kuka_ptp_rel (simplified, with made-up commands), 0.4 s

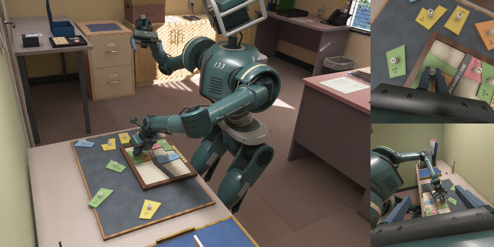R joints 10 61 38 125 -45 87 -35, 296 -255 434, 21 91 -35, 97 -17 15, 110. L joints 85 18 -115 100 -113 38 18, 427 -55 53, 18 -45 -88, -97 -25 -7, 14. Torso joints 370. Base. Camera 787 1065 838, -41 -78 -48, -89 45 4

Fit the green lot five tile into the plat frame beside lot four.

L: PTP_REL {A1 -0.40, A2 -0.74, A3 0.26, A4 -3.50, A5 8.68, A6 -0.30, A7 -6.78}
L: GRIP(7.4)
